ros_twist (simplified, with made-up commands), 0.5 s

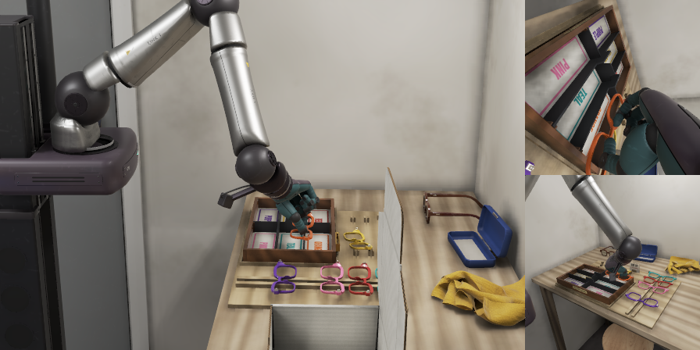R 540 -83 75, 55 -1 -84, 6 100 3, 9, tips 18 29 106, 18 63 108, 6 44 66, -10 41 60, -21 41 53. Base. Camera 469 -1728 731, -1 95 -31, 100 1 -1

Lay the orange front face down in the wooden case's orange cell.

twist: {linear: {x: 0.053, y: 0.060, z: -0.032}, angular: {x: 0.00, y: 0.01, z: 0.00}}
gripper: {position: 0.006}
thumb: {thumb_x: 0.000, thumb_y: 0.000, thumb_z: 0.000}
index: {index_x: 0.000, index_y: 0.000, index_z: 0.000}
middle: {middle_x: 0.000, middle_y: 0.000, middle_z: 0.000}
ring: {ring_x: 0.000, ring_y: 0.000, ring_z: 0.000}
little: {little_x: 0.000, little_y: 0.000, little_z: 0.000}
cmd_vel: {linear: {x: 0.000, y: 0.000}, angular: {z: 0.000}}
